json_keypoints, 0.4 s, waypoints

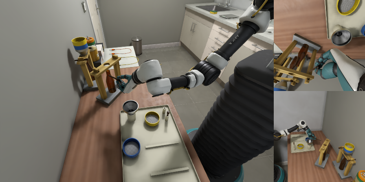R 561 -452 229, 35 -93 -9, 12 14 -98, 4, tips 15 38 124, 24 56 125, 6 59 125, -10 42 56, -22 42 51. Base. Camera 740 25 619, -37 -63 -69, -85 53 -3
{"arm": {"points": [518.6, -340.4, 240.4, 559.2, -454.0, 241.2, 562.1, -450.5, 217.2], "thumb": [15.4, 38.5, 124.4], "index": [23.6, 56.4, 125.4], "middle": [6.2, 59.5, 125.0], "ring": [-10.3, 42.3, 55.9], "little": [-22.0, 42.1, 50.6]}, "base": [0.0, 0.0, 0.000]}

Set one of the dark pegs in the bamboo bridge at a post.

{"arm": {"points": [526.3, -363.7, 239.4, 580.6, -470.6, 250.4, 580.8, -470.7, 230.4], "thumb": [16.2, 46.8, 121.3], "index": [22.8, 52.8, 123.7], "middle": [6.1, 54.7, 123.1], "ring": [-10.1, 42.2, 56.0], "little": [-21.4, 41.7, 50.7]}, "base": [-0.2, -0.1, 0.000]}
